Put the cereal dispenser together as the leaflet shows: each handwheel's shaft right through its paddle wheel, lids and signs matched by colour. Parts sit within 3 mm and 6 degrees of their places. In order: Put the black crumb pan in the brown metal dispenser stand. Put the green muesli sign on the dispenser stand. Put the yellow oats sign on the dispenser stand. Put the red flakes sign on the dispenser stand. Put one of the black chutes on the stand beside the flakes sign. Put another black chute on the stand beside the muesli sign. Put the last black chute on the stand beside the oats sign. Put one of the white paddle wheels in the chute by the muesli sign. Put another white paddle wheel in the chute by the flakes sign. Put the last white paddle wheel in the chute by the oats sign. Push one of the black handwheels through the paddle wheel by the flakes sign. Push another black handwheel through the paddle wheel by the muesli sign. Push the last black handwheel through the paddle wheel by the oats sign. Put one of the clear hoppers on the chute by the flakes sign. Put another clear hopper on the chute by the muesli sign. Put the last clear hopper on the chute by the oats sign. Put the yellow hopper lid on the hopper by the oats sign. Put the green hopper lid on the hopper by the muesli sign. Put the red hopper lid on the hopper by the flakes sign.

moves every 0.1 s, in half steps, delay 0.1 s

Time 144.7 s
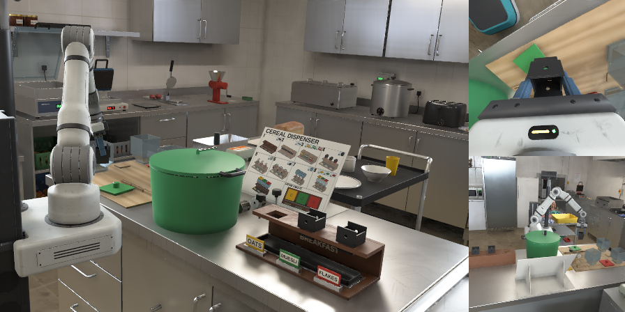C514 R378616713518598509457499590057e381505629

R603440413500490498500
R603440413500490500500
R603440413500490500500
R603440413500490498500
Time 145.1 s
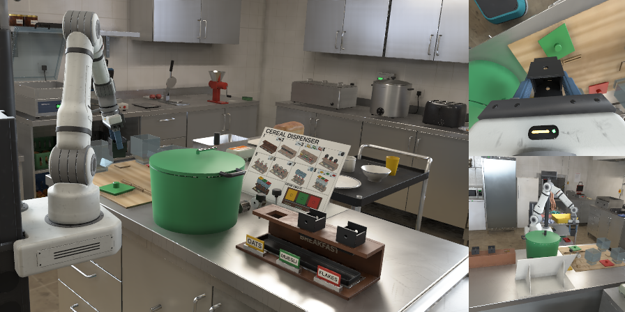C514 R398604695517598511450499587057e388496608

R603442415500492498500
R605444415500492498500
R607448415500492498500
R611452414500490498500
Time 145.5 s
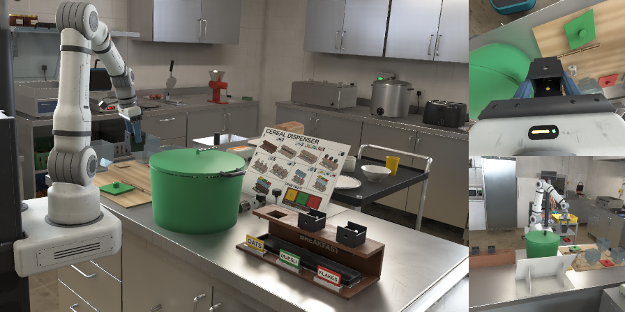C514 R418593678517598513445498583057e389493588

R613460414498492498500
R615466414498492498500
R617472416498492498500
R621476415500492498500
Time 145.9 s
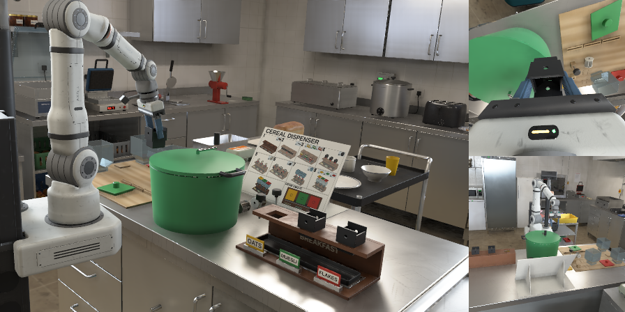C514 R437587662516598515440498580057e387493580

R623480415498494498500
R623486417498494498500
R623492417498494498500
R626496419
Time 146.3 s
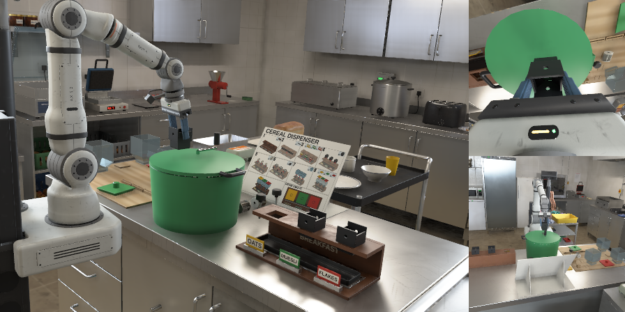C514 R463583644515598516435498576057e387493581

R628500419498496498500
R628504419498494496500
R628510419498494496500
R626518421498496498500
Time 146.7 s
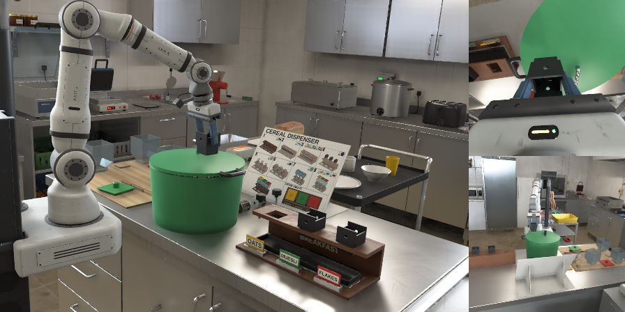C514 R487583628516597516433499574057e400494586

R624528425498496500500
R624540427498496498500
R619558432500496498500
R613572438500496498500
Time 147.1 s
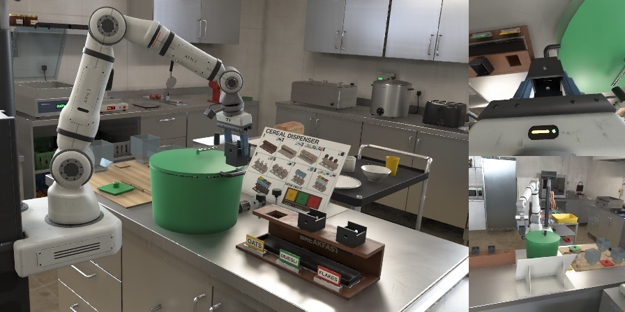C514 R511589613516598516430500572057e420499587

R604588447
R593590456
R558562473
R525526490
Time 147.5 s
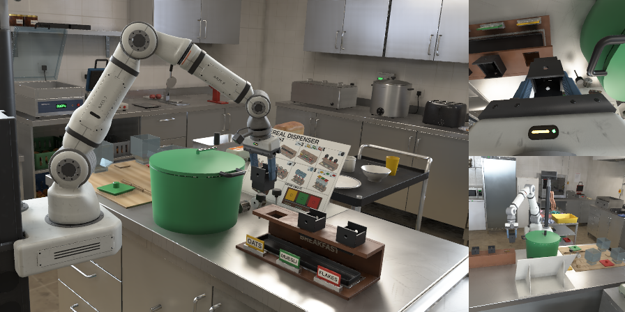C514 R530606603515598516429500571057e440508586

R504502500
hold
hold
hold
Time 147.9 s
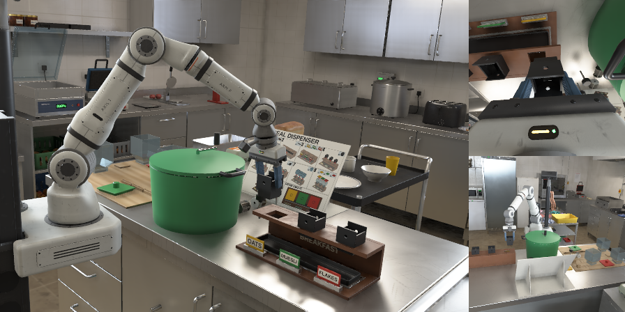C514 R532607602516597516429500571057e440508586

R521524490500498502500
R538550481
R540558480
R523540490
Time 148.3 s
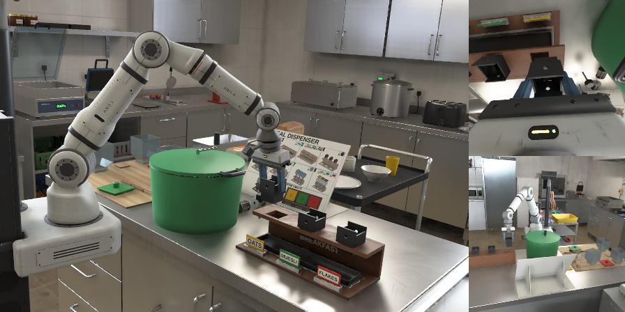C514 R535612600515598516429499570057e445511586

R504518498
R500510498
hold
hold
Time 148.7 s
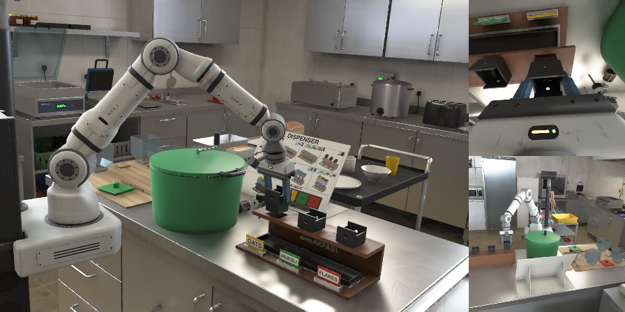C514 R538618599515598516429500570057e450514585

hold
hold
hold
R500504502
R500510502
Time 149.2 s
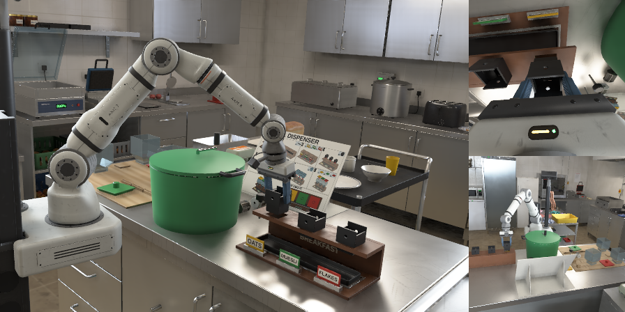C514 R538618599515598516429500570057e450514585

R500514502
R498514500
R498520500
R500526500
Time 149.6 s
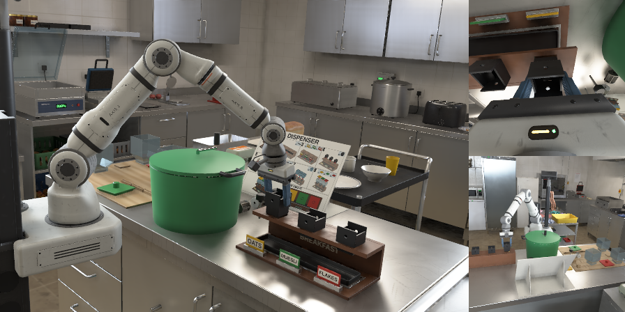C514 R538620599515598516429499570057e451515586

R500528500
R500524500
R498516500
R500510500
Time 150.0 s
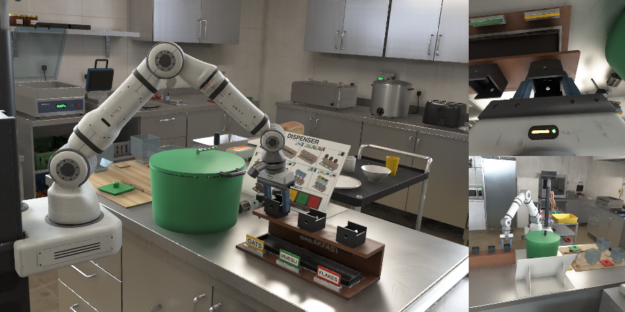C514 R538626599515598516429500570057e453517586

R500506500
hold
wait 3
R500500500500500500515
R500500500500500500511
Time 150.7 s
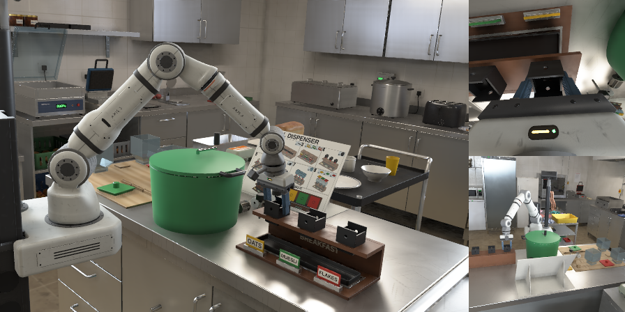C514 R538627599515598516429500570057e453518586

hold
hold
hold
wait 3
R496472494
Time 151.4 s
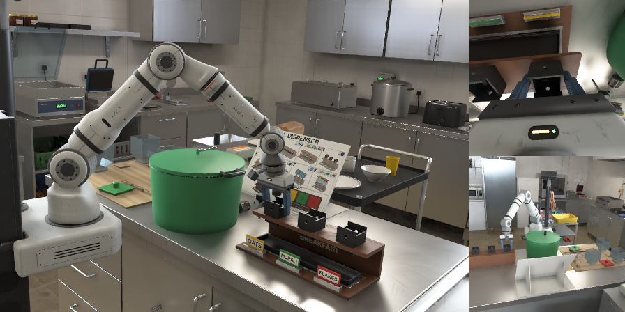C514 R538627599515598516429500570068e453518586

R491444493
R488426499
R489434513500500502500
R494456529500500504500
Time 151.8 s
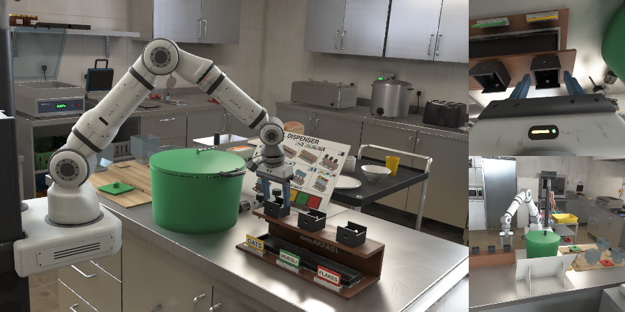C514 R537618599515598516429500570068e449514585

R496478543501500506486
R494494569501500508500
R494500591501500508500
R492506597501500508500
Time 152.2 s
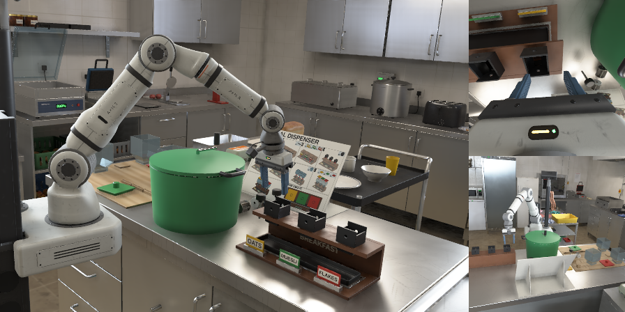C514 R536612609511598516429496570063e448513591

R491506587501498508500
R492506569501498506500
R495504561498498504500
R494510573499498506500
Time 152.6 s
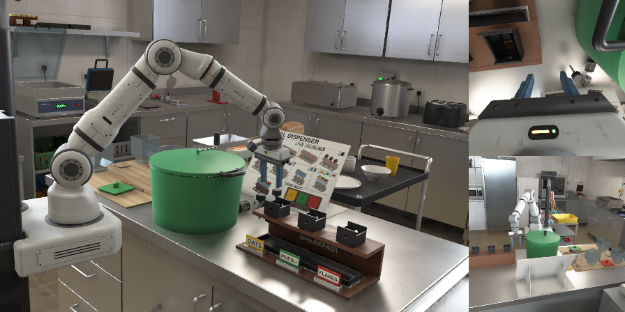C514 R534613626506599516429493570054e450516598

R492514595499498508500
R489520611501498510500
R490522615501498508500
R491524609501498508500
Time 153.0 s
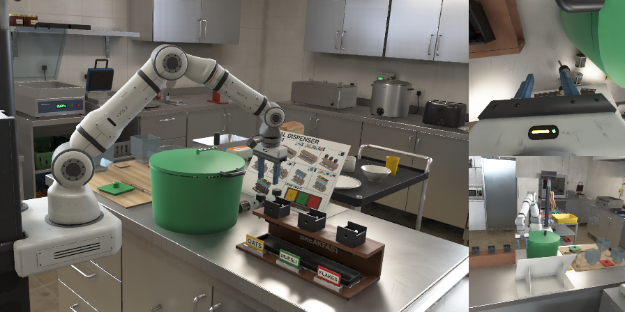C514 R533616645500599515428490569054e454522608

R493526601501500508500
R495524583501500508500
R496520567501500506500
R494522571501498506500
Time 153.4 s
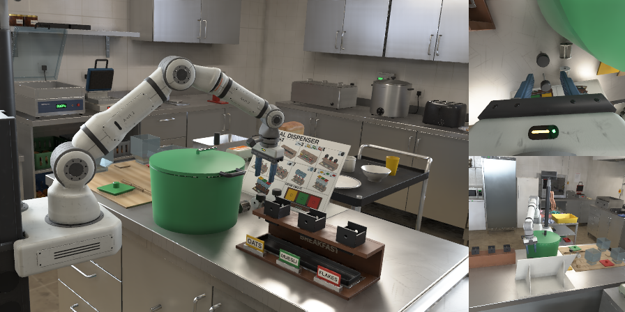C514 R532621662495599515429486569054e457529616

R495528585501498508500
R496536593501498508500
R499540584501500508500
R501538558501500506500
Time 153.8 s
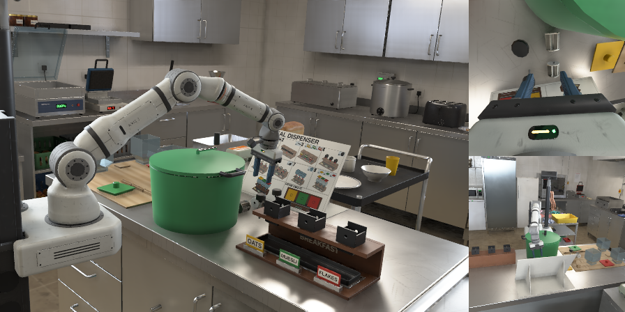C514 R531626678490598515428483568054e461540625

R505536534
R510542517500500502500
R509546509
R504546506
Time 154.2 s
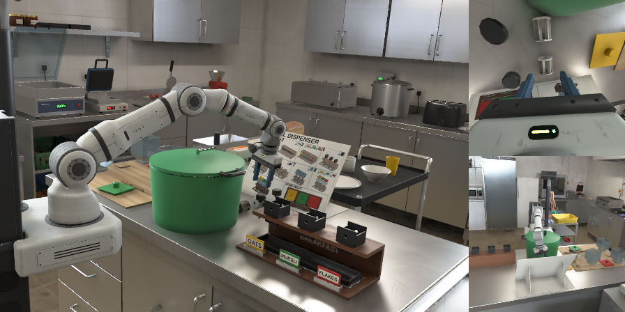C514 R532635687487598514429480568054e465553631

R500536504
R496522502
R496512500
hold
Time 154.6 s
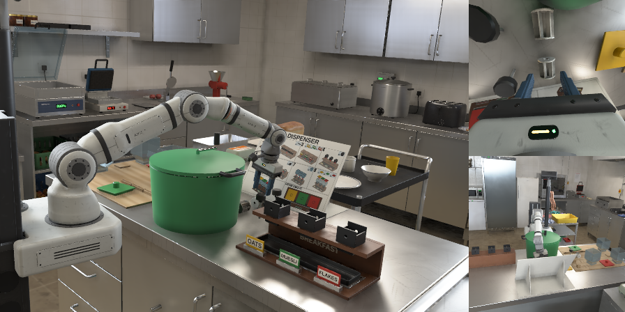C514 R532642688487598514429480568054e466555632

hold
hold
R500500500
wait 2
R498518502500502500500
R494538504
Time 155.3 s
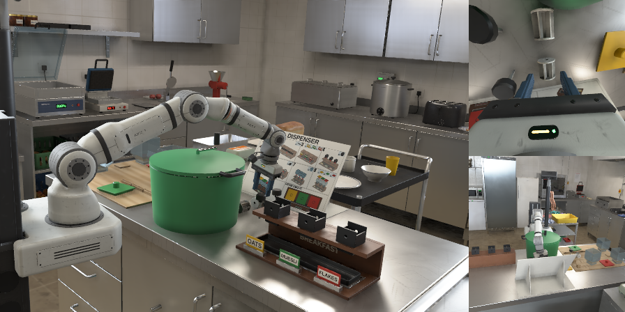C514 R532642688487598515429480568054e466555632

R493548507
R495538506
R496522504
hold
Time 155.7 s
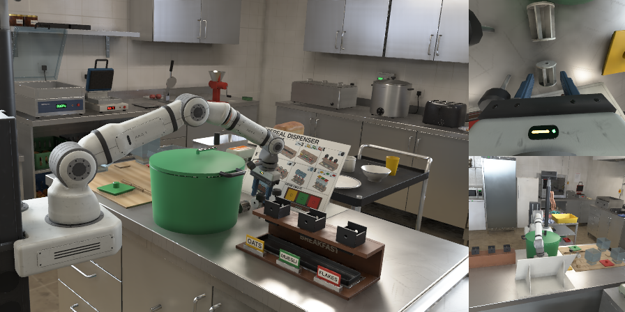C514 R531650689487598515430480568054e467559634

hold
R500498500500500500460
R500498500500500500460
R500500500500500500460
